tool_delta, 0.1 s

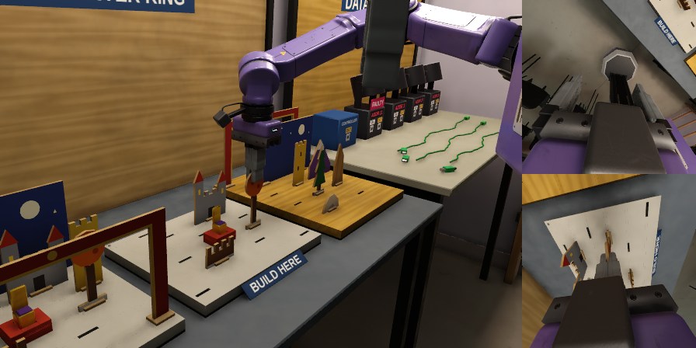R -2 318 900, -1 100 0, 77 1 -64, 4. L 113 42 437, 0 100 0, 19 0 98, 94. Base. Camera 1283, 1 33 94, 100 -4 0

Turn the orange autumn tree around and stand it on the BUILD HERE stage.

R500500501499500500526 L502500500500500500500 B500500500
